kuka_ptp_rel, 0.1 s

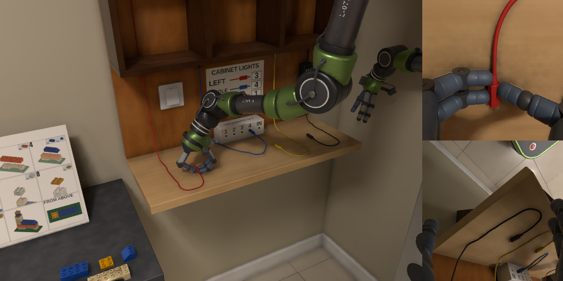R joints 2 -15 106 -4 -56 -140, 430 -187 80, 5 35 -94, -83 53 16, 126, tips 0 -75 146, 12 74 147, -12 74 147. L joints 26 3 74 -40 -61 -105, 431 464 -2, 0 1 -100, 7 100 1, 5, tips 0 13 127, 12 -9 129, -12 -9 129. Torso joints 845. Base. Camera -464 768 590, 83 -33 -45, -39 -92 -4

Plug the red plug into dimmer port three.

L: PTP_REL {A1 -0.04, A2 -0.44, A3 1.72, A4 0.43, A5 -1.00, A6 -0.88}
L: GRIP(0.0)
